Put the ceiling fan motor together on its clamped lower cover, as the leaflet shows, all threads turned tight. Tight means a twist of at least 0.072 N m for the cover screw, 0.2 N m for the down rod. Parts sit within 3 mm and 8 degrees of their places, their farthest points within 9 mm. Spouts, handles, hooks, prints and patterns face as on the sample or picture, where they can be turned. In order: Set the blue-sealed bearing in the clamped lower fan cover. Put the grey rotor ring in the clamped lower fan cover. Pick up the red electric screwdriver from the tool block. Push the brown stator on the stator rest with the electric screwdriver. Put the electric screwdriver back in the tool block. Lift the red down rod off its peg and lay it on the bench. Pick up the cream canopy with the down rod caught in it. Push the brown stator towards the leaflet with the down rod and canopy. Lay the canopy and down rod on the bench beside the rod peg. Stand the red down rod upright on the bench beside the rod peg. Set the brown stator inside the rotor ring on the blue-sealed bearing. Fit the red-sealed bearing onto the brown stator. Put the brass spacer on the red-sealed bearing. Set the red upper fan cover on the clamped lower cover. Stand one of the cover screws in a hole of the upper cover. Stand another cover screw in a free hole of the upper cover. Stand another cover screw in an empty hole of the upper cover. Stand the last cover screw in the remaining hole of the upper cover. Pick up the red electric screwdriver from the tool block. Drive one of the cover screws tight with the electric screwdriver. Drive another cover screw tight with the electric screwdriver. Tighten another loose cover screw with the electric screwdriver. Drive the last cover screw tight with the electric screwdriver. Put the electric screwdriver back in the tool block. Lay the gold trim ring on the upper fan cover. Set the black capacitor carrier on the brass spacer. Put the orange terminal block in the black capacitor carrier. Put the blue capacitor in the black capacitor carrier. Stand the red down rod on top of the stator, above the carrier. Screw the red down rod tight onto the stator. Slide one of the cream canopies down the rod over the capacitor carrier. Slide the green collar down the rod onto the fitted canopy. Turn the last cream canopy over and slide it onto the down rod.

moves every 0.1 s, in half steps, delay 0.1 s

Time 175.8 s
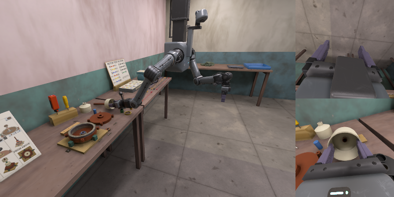C522 R410626539416524548550500587071e505548485 L670627543500600500456500410094e639601622

R493470502494500492500
R493472502493500489500
R494472505493500489500
R494472505495500490500
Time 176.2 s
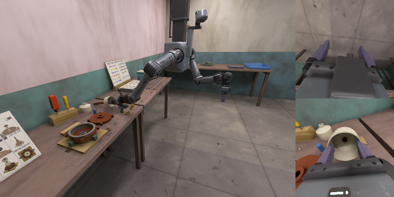C522 R408620539418532546549500587071e505539482 L670627543500600500456500410094e639601622

R493472502495500488500
R492472504495500488500
R492472504493500489500
R495474503493500489500
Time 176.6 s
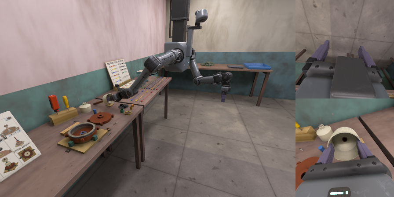C522 R407614540421542545549500587071e507531481 L670627543500600500456500410094e639601622

R497478503496502492500
R497484501497500495500
R497492501
R497496501498500499500
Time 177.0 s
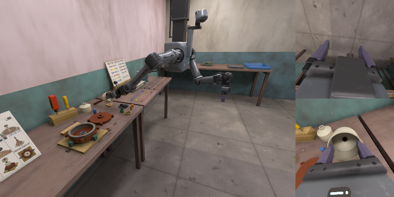C522 R406611540423547543549500587071e508527480 L670627543500600500456500410094e639601622

R498498499
hold
hold
hold
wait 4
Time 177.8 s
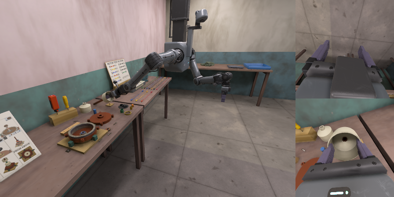C522 R406611540423547543549501587071e508527480 L670627543500600500456500410094e639601622

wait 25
R500496500503500503500
R500494500505500506500
R503494499506500508500
R503492499507500511500
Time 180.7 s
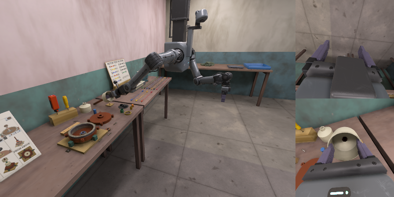C522 R406610540422544544549500587071e508528480 L670627543500600500456500410094e639601622

R500490500506500513500
R500490500506500513500
R500490500506500513500
R503492499506500513500
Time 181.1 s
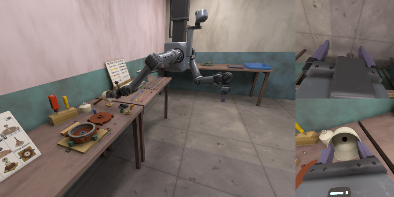C522 R407608540418535546549500587071e507529480 L670627543500600500456500410094e639601622

R503492499506500513500
R503490499506500513500
R501490498506500513500
R501492498507500511500
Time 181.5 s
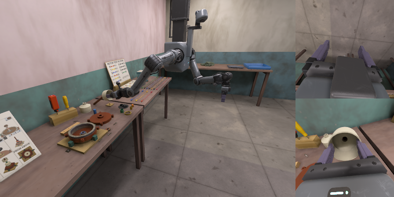C522 R407606540416525548549500587071e507532481 L670627543500600500456500410094e639601622

R502492501506500508500
R502494501504500508500
hold
hold
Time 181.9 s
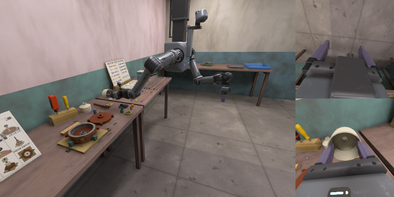C522 R407605540414518549549500587071e507534481 L670627543500600500456500410094e639601622

hold
hold
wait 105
R511508493502500501500
R523520482501500503500
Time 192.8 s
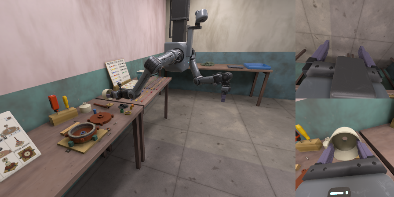C522 R408605539414517549549500587071e507534481 L670627543500600500456500410094e639601622

R536532474501498503500
R542536467
R544540466501498503500
R544542466501498503500
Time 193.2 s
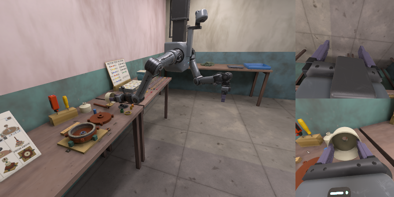C522 R417613532413516548548500588071e507537481 L670627543500600500456500410094e639601622

R536542474
R522544484
R509546492499498502500
R503544499
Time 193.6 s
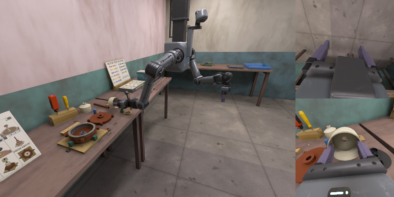C522 R422623528413515547547500588071e507544482 L670627543500600500456500410094e639601622

R502536501
R500524500
R499512497
R498508499
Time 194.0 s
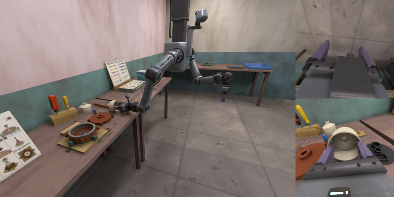C522 R423629528413515547547500588071e507550484 L670627543500600500456500410094e639601622

hold
hold
hold
hold
hold
R499502502
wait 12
R499502502501500498490
R499502502501500498490
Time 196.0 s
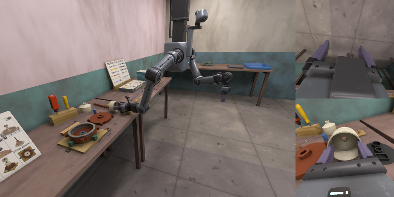C522 R422629528413515546547500588071e507550484 L670627543500600500456500410094e639601622

R499502502500500500490
hold
hold
R500500500500500500483
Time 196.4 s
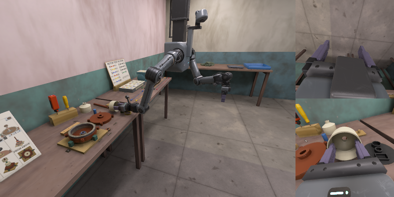C522 R422629528413515546547500588061e507551484 L670627543500600500456500410094e639601622

hold
hold
hold
hold
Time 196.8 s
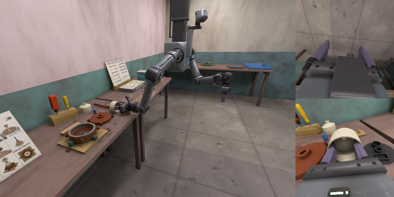C522 R422629528413515546547500588044e507551484 L670627543500600500456500410094e639601622

hold
hold
R508498496
R523494488
R536488480
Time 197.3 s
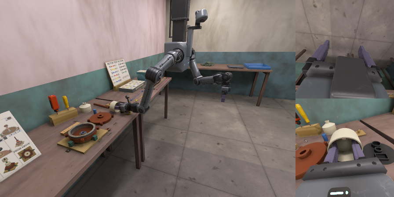C522 R424629528413514546547500588044e507549483 L670627543500600500456500410094e639601622

R538478479503498499500
R531464481506492495500
R514442488509482492500
R500426494513474492489
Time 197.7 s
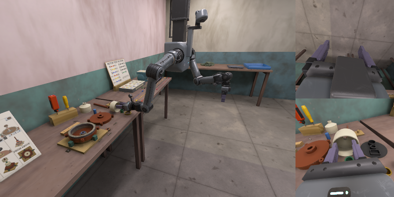C522 R431622523411516543543497590044e509539480 L670627543500600500456500410094e639601622

R495420496516472490500
R487424500518472491500
R472434508517470493500
R464450516514474494500
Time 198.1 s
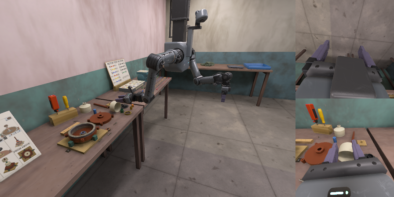C522 R429606523405518524521483596039e510525479 L670627543500600500456500410094e639601622

R470480516512482495500
R480502510507490498500
hold
hold
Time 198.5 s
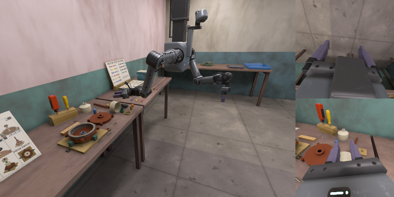C522 R423602526403519514509475596033e509526479 L670627543500600500456500410094e639601622

hold
hold
hold
B494498494
B481495483
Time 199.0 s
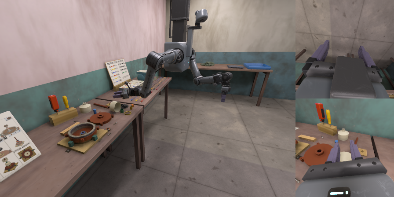C522 R423602526403519514509476597033e508526480 L670627543500600500456500410094e638601622

B466492470
B455489459
B448488452
B446488451
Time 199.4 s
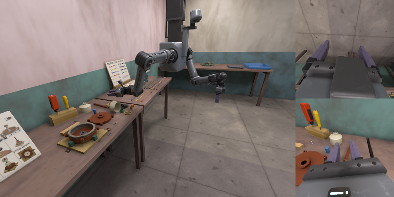C522 R399602546405519524519476595033e475526494 L646627538500600500447500415094e622601620

B450489454
B459491462
B471493473
B489497487
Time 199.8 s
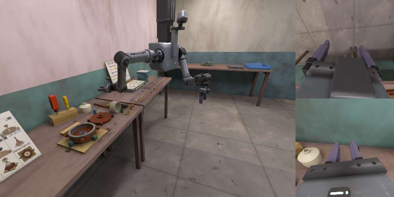C522 R372601577409519536531476592033e444526513 L616627537500600500436500423094e604601621

hold
hold
hold
hold
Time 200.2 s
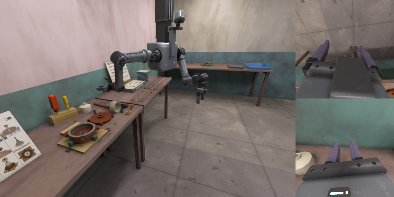C522 R372602579409520537532476591033e444526513 L616627536501600500435500424094e605601620

hold
hold
hold
hold
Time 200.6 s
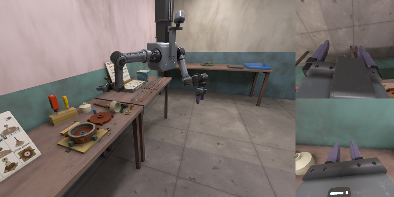C522 R371602579409519537532476591033e444526513 L615627536500600500435500424094e604601621

R501502498506498494500
R504506495513496485500
R504508493519494479500
R505510491523492474500
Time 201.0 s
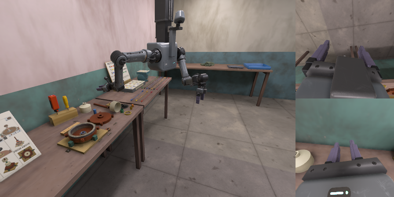C522 R372603579410524537528467590033e444523513 L615627536500600500435500424094e604601621

R506512487524490472500
R507514485522490471500
R506514487522488471500
R506514487524486472500
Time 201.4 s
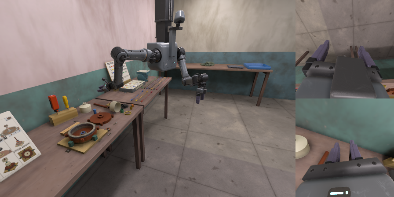C522 R373605576414536535513447584033e446516512 L615627536500600500435500424094e604601621

R508514488524486472500
R509512486522486471500
R507512485521484473500
R508514488521484473500
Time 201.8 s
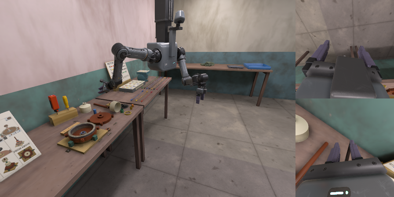C522 R375608573419548533491433574033e449510511 L615627536500600500435500424094e604601621

R508514488519482473500
R509512486519480473500
R509512486519480474500
R508514488519480474500
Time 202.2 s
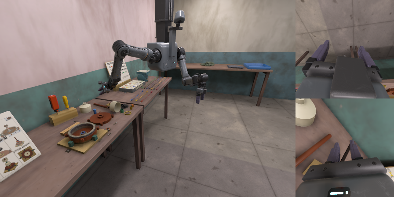C522 R376611570425559531467427560033e451507510 L614627536500600500435500424094e604601621

R508512488519478474500
R507512485517478474500
R509512486517478474500
R509512486516476476500
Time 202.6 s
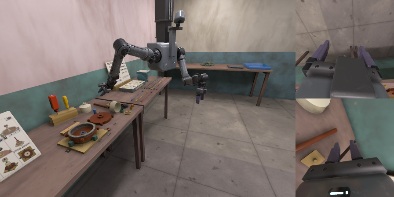C522 R378614567433569528444429543033e452505510 L615627536500600500435500424094e604601621

R509512486514474475500
R509514486514474475500
R509512486514474475500
R509512486512474476500
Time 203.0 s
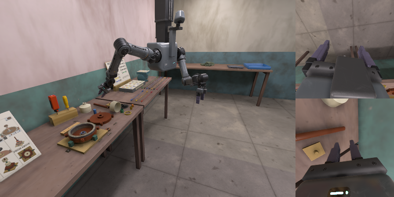C522 R380617564442578524425437522033e453505510 L614627536500600500435500424094e604601621

R509512486512472476500
R508512488512472476500
R509512486509472478500
R509512486509470478500
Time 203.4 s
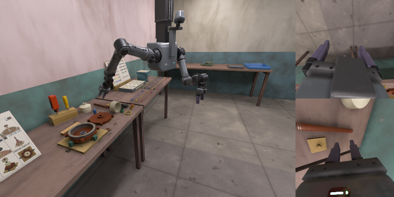C522 R382620561452585520413451499033e452506509 L614627536500600500435500424094e604601621

R511512487509470478500
R511510487507470479500
R509510486505468478500
R508512488505468478500
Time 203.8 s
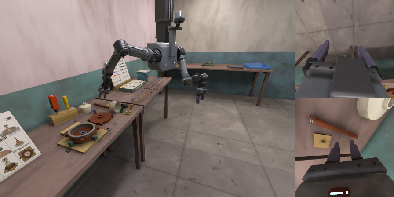C522 R384622558463591515409467475033e451508510 L615627536500600500435500424094e604601621

R509512486504468480500
R509510486504468480500
R511510487502468480500
R511510487502468482500
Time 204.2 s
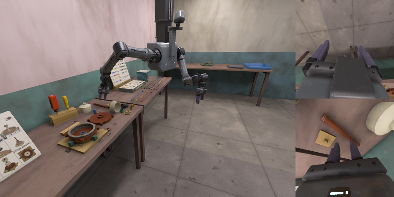C522 R386625555474596511414482452033e449512510 L615627536500600500435500424094e604601621

R509510486502468482500
R509512484500468481500
R511512487497466482500
R510510488497466482500
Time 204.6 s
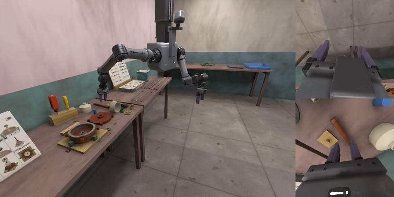C522 R388627551486599506427494432033e447516511 L615627536500600500435500424094e604601621

R508512488497466482500
R508514488495468484500
R506516494495476488500
R503516497498486493500
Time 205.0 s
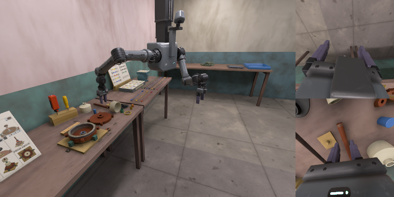C522 R390630549498600501446500416033e444522514 L614627536500600500435500424094e604601621

R501512498499494497500
R501506498498496499500
hold
hold
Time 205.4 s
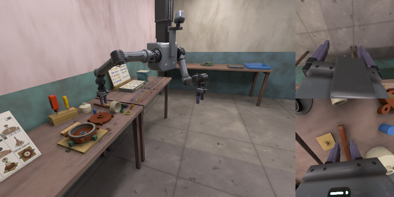C522 R391632549500600500450500413033e443523514 L614627536500600500435500424094e604601621

hold
hold
hold
R501500498
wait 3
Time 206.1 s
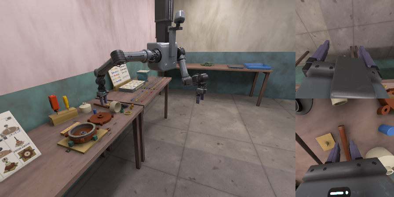C522 R391632548500600500450500413033e443523514 L615627536500600500435500424094e604601621

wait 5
R504506499
R507512498
R508518496501498498500
R508524496
R505528497500498500500
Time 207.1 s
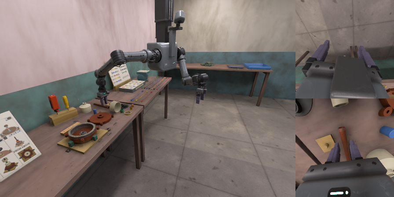C522 R392635548501600500451500413033e443524514 L615627536500600500435500424094e604601621

R503526499
R503522499
R500516500
R500510500
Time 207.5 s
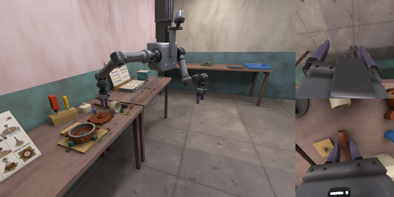C522 R393640548500600500452500413033e442527515 L615627536500600500435500424094e604601621

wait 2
R500498500500500500467
hold
R500500500
hold
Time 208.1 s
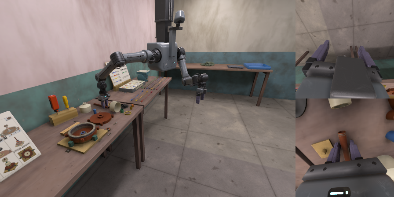C522 R393641548500600500452500413033e442527515 L614627536500600500435500424094e604601621

hold
hold
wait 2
R498490499
R499480497
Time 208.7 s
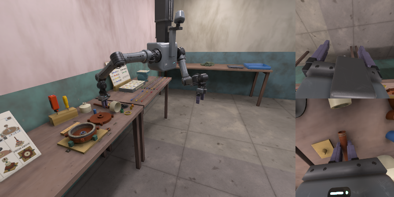C522 R393641547500600500452500413020e442527515 L614627536500600500435500424094e604601621

R500468494
R504462489
R506466481502498501500
R511474478
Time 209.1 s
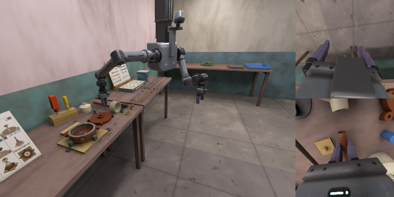C522 R393634546500600500452500412020e444521513 L614627536500600500435500424094e604601621

R514484481499498502500
R512492487
R511498493500500500500
R508500496
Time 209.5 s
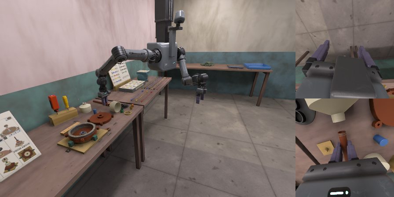C522 R396631542500600500453500412020e447516511 L615627536500600500435500424094e604601621

R503500497
hold
R500498500
hold
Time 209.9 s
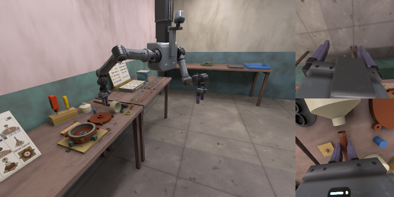C522 R397631542500600500453500412020e447516511 L615627536500600500435500424094e604601621

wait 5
R506502495496500492500
R513504494492500485500
R514504494491500482500
R513504494490500484500
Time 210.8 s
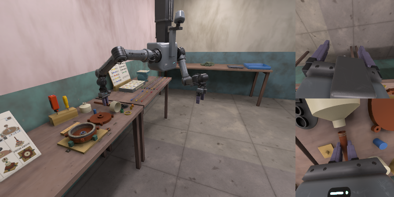C522 R399632541508600496453500412020e444520513 L615627536500600500435500424094e604601621

R511502493495500490500
R506500495
R504500495
R503500497
